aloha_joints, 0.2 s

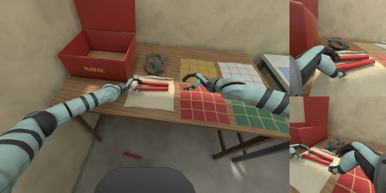R joints 48 75 -57 109 54 -20 86, 541 -202 928, 13 69 -71, 99 -5 13, 42, tips 12 12 104, 18 66 105, 3 67 105. L joints 54 34 -62 70 71 -5 52, 614 23 831, 8 -83 -56, -99 1 -16, 42, tips 12 -12 104, 17 -67 105, 3 -67 105. Torso joints 244. Base. Head 0 46. Camera 138 -1 1362, 60 0 -80, 0 -100 0
[0.939, 0.600, -1.086, 1.228, 1.243, -0.093, 0.904, 0.53, 0.012, -0.012, 0.104, 0.017, -0.067, 0.105, 0.003, -0.067, 0.105, 0.841, 1.302, -0.999, 1.899, 0.951, -0.342, 1.508, 0.52, 0.012, 0.012, 0.104, 0.018, 0.066, 0.105, 0.003, 0.067, 0.105, 0.244, 0.000, 0.000, 0.000, 0.001, 0.799]

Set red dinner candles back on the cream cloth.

[0.941, 0.600, -1.092, 1.227, 1.245, -0.087, 0.902, 0.52, 0.012, -0.012, 0.104, 0.017, -0.067, 0.105, 0.003, -0.067, 0.105, 0.842, 1.302, -0.999, 1.899, 0.951, -0.342, 1.508, 0.53, 0.013, 0.012, 0.104, 0.017, 0.066, 0.105, 0.003, 0.067, 0.105, 0.244, 0.000, 0.000, 0.000, 0.000, 0.799]
